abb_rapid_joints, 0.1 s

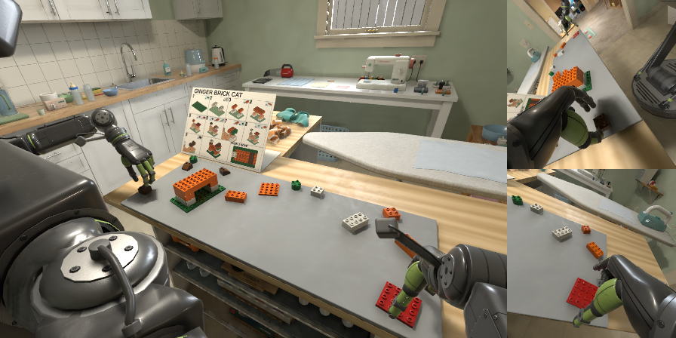R joints 81 108 -90 113 90 -42 21, 366 -482 61, 4 24 -97, 98 -20 -1, 70, tips 15 -12 123, 15 103 125, 6 43 75, -10 40 66, -21 39 61. L joints 44 73 -41 105 113 -78 -62, 386 298 60, 1 -3 -100, -6 100 -3, 46, tips 15 -16 124, 24 -77 125, 6 -77 125, -10 -40 66, -21 -39 59. Torso joints 376. Base. Camera 0 -407 490, 72 47 -51, 52 -86 -6
T_ROB_R: MoveAbsJ [80.5,107.8,-90.1,112.9,90.2,-41.6,21.1], vmax, fine, tool0;
T_ROB_R: g_MoveTo 70.1;
T_ROB_R: Set_thumb [15.0,-11.9,123.1];
T_ROB_R: Set_index [15.1,103.0,124.6];
T_ROB_R: Set_middle [6.4,43.4,74.8];
T_ROB_R: Set_ring [-10.1,40.2,66.3];
T_ROB_R: Set_little [-21.2,38.7,60.8];
T_ROB_L: MoveAbsJ [43.8,73.2,-40.7,105.4,113.0,-78.0,-62.2], vmax, fine, tool0;
T_ROB_L: g_MoveTo 45.7;
T_ROB_L: Set_thumb [14.9,-16.2,124.1];
T_ROB_L: Set_index [23.8,-76.6,125.0];
T_ROB_L: Set_middle [6.0,-77.0,125.4];
T_ROB_L: Set_ring [-10.1,-40.4,65.6];
T_ROB_L: Set_little [-21.2,-39.4,59.2];
Set_torso [375.5];
Set_base [0.0,0.0,0.0];

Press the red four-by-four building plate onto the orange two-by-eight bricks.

T_ROB_R: MoveAbsJ [80.3,107.9,-90.6,112.8,90.2,-40.8,20.8], vmax, fine, tool0;
T_ROB_R: g_MoveTo 53.3;
T_ROB_R: Set_thumb [15.0,-0.4,123.9];
T_ROB_R: Set_index [15.0,91.6,125.4];
T_ROB_R: Set_middle [6.4,43.3,74.6];
T_ROB_R: Set_ring [-10.1,40.1,65.9];
T_ROB_R: Set_little [-20.8,38.6,60.0];
T_ROB_L: g_MoveTo 45.6;
T_ROB_L: Set_thumb [14.9,-16.3,124.1];
T_ROB_L: Set_index [24.0,-77.2,125.0];
T_ROB_L: Set_middle [5.7,-76.5,124.6];
T_ROB_L: Set_ring [-10.2,-40.4,64.9];
T_ROB_L: Set_little [-20.9,-39.9,58.4];
Set_base [0.0,-0.2,0.0];
